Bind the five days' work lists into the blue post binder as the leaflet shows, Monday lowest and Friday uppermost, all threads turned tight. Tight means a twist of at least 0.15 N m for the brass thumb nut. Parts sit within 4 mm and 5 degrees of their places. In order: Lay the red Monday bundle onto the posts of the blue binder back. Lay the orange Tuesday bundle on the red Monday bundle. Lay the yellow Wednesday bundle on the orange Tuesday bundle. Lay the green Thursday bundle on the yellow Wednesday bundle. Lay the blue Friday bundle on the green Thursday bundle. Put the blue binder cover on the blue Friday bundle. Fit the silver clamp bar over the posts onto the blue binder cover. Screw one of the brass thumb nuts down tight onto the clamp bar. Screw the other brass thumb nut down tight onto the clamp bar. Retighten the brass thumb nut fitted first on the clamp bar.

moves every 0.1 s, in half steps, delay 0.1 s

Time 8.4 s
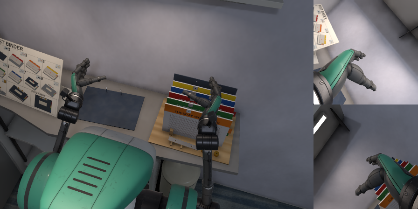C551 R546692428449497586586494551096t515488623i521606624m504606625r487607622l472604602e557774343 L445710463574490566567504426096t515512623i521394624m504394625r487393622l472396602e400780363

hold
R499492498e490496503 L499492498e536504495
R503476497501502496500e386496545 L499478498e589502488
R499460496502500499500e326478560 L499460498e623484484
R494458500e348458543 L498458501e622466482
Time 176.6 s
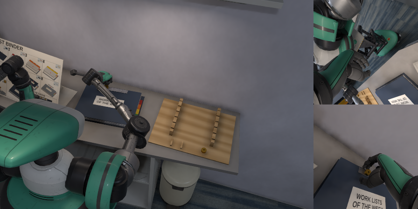C551 R439784508502600506528494596034t516524624i523570625m507576626r490541566l479539559e489752419 L393740434551582526520460589012t515467624i521440625m504440625r488439622l473437609e316742430

R536500489m499493499e532500490
R534500496m499492499
R524500522m500495499
R506500546i499494500m501500500
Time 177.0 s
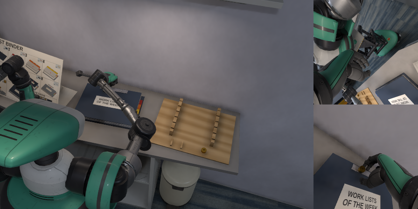C551 R446784507502600506529494596033t515523624i524573626m506569625r490541566l479539559e495752417 L393740433551582526520460589012t515467624i521440625m504440625r488439622l473437609e316741430

R481498546i500498500m500502500
R460498525
R450498493i500501500
R456500468t506508500
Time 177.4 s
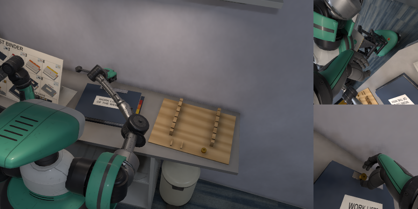C551 R441784513502600505529495596035t513520625i524570625m506570625r490541566l479539559e486750420 L393740433551582526520460589012t515467624i521440625m504440625r488439622l473437609e316741430

R484502463
R512500473t501501500
R531498484m500499500
R538500486e536500489
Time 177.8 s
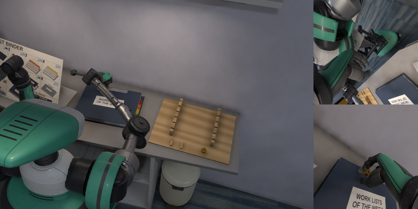C551 R439784508502600506528494596034t516524624i524570625m507576626r490541566l479539559e489752419 L393740434551582526520460589012t515467624i521440625m504440625r488439622l473437609e316742430

R536500489m499493498
R534500496m500492498
R524500522i499494499m500496499
R506500546m500501500
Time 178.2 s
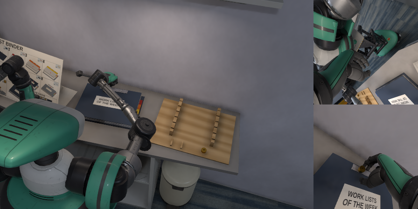C551 R446785507502600506529494596032t515524624i524573626m506569625r490541566l479539559e495752417 L393740433551582526520460589012t515467624i521440625m504440625r488439622l473437609e316741430

R479498546
R458498526i500501500
R450498493i500501500
R456500468t506508499
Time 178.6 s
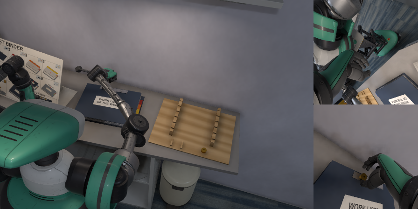C551 R441784513502600505529495596035t514520625i524570625m506570625r490541566l479539559e486750420 L393740433551582526520460589012t515467624i521440625m504440625r488439622l473437609e316741430

R484502463
R512500473t500501500
R531498484m500499500
R538500486e537502491
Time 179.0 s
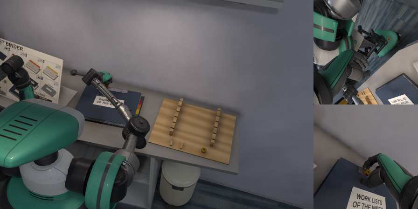C551 R440784508502600506529494596034t516524624i524570625m507576626r490541566l479539559e490752419 L393740434551582526520460589012t515467624i521440625m504440625r488439622l473437609e316741430

R536500489m499493499
R534500496m499492499
R524500522i499494499
R510498545i499494499m501500500
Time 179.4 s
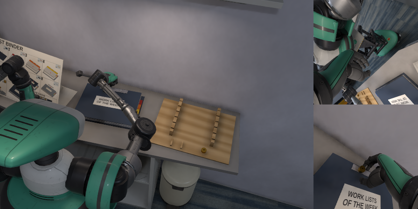C551 R447785508502600506529494596031t515524624i524571625m506568625r490541566l479539559e494752417 L393740433551582526520460589012t515467624i521440625m504440625r488439622l473437609e316742430

R500498540m500502500
Ri500500501m500502500
hold
Ri500501500
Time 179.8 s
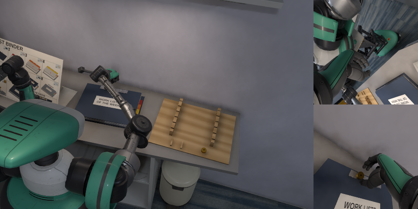C551 R447785513502600505529495596035t513520625i524570626m506570625r490541566l479539559e491750419 L393740433551582526520460589012t515467624i521440625m504440625r488439622l473437609e316742430

Rt503505499
R487500506
R469500514t504506499
R451498505
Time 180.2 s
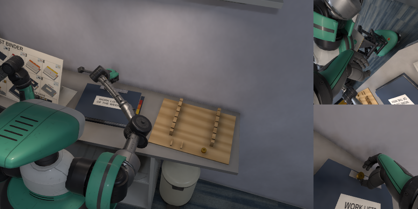C551 R445785514502600505529495596038t510518624i524570625m506570625r490541566l479539559e488750420 L393740433551582526520460589012t515467624i521440625m504440625r488439622l473437609e316742430

R447500479t508510500
R468500464t507511499
R500502466t500501500
R525498480t498497500e533502492
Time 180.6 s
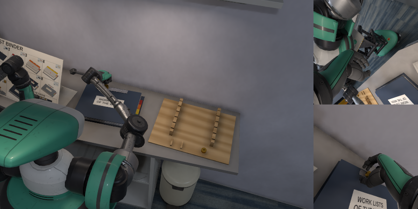C551 R438785509502600506529494596029t518527624i524570625m506572626r490541566l479539559e488752419 L393740434551582526520460589012t515467624i521440625m504440625r488439622l473437609e316742430

R533500485
R539500490
R535500491m499493498
R528500508m500494499
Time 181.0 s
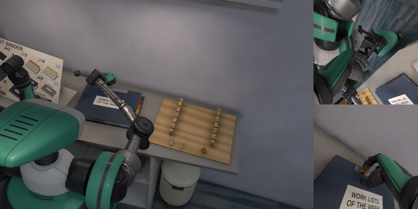C551 R445785507502600506529494596034t516524624i525574626m506571625r490541566l479539559e494752418 L393740434551582526520460589012t515467624i521440625m504440625r488439622l473437609e316742430

R515500535i499495500m500499500
R492498549
R468498539i500499500m500502500
R453498511t501502500
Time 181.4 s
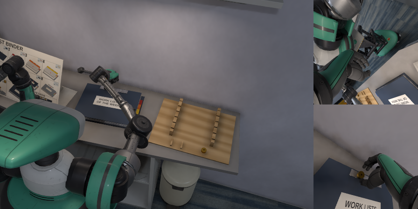C551 R445785514502600505529495596038t510516624i524570626m506570625r490541566l479539559e488750420 L393740433551582526520460589012t515467624i521440625m504440625r488439622l473437609e316742430

R449500478t506508500i500501500
R470500463t505509500
R500500466t501502500
R525498480
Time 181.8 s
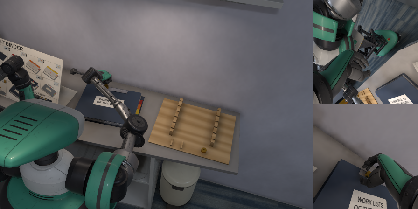C551 R438785510502600506529494596031t516524624i524570626m506571625r490541566l479539559e486751420 L393740434551582526520460589012t515467624i521440625m504440625r488439622l473437609e316742430

R535500485e534502489
R538500488m499495499e534500489
R537500491m499493499
R528500508i499497499m500495499
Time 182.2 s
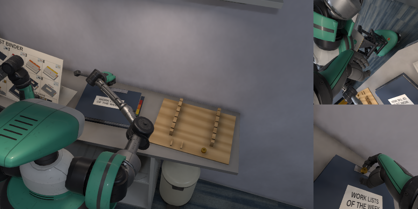C551 R445785507502600506529494596034t515524624i525575626m506571625r490541566l479539559e494752417 L393740434551582526520460589012t515467624i521440625m504440625r488439622l473437609e316741430

R516500537i499494499m500499500
R490498549m500501500
R468498539i500499500
R452498509i500501500
